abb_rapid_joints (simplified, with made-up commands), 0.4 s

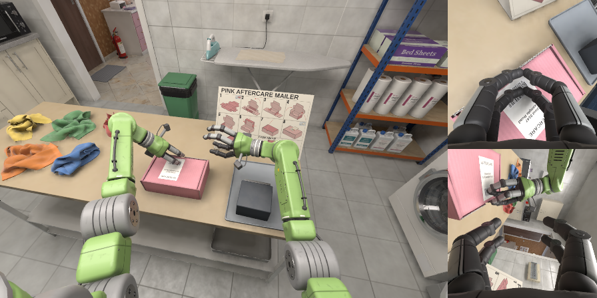R joints -1 -6 62 50 102 -85 -58, 611 48 1038, 33 94 -12, -16 18 97, 69, tips 18 -43 146, 18 43 147, -18 42 147, -18 -42 146. L joints 15 17 62 22 76 -120 77, 638 196 913, 18 -54 -82, -72 -64 26, 0, tips 18 7 146, 18 -6 146, -18 -4 144, -18 8 146. Torso joints 669. Base. Head 0 46. Camera 114 1 1516, 69 1 -72, 1 -100 0
T_ROB_R: MoveAbsJ [-1.4,-5.9,61.5,50.1,101.9,-85.5,-58.4], v10, fine, tool0;
T_ROB_R: g_MoveTo 69.4;
T_ROB_R: Set_thumb [18.4,-42.7,146.5];
T_ROB_R: Set_index [18.4,42.7,146.8];
T_ROB_R: Set_middle [-18.4,42.5,146.7];
T_ROB_R: Set_ring [-18.4,-42.4,146.5];
T_ROB_L: MoveAbsJ [14.8,17.0,61.9,22.3,76.0,-119.8,77.4], v10, fine, tool0;
T_ROB_L: g_MoveTo 0.0;
T_ROB_L: Set_thumb [18.4,7.2,146.1];
T_ROB_L: Set_index [18.4,-5.8,146.1];
T_ROB_L: Set_middle [-18.4,-4.2,144.1];
T_ROB_L: Set_ring [-18.4,7.8,146.3];
Set_torso [668.6];
Set_base [0.0,0.0,0.0];
Set_head [0.5,46.2];

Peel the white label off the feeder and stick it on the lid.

T_ROB_R: MoveAbsJ [-1.4,-5.8,61.5,50.0,101.9,-85.4,-58.4], v10, fine, tool0;
T_ROB_R: Set_thumb [18.4,-42.9,146.5];
T_ROB_R: Set_index [18.4,43.1,146.8];
T_ROB_R: Set_middle [-18.4,42.8,146.8];
T_ROB_R: Set_ring [-18.4,-42.8,146.5];
T_ROB_L: MoveAbsJ [17.0,3.1,73.6,26.2,79.3,-124.7,79.7], v150, fine, tool0;
T_ROB_L: g_MoveTo 0.2;
T_ROB_L: Set_thumb [18.4,4.3,144.8];
T_ROB_L: Set_index [18.4,-2.7,145.0];
T_ROB_L: Set_middle [-18.4,-4.2,145.1];
T_ROB_L: Set_ring [-18.4,2.7,144.4];
Set_base [-0.1,0.0,0.0];
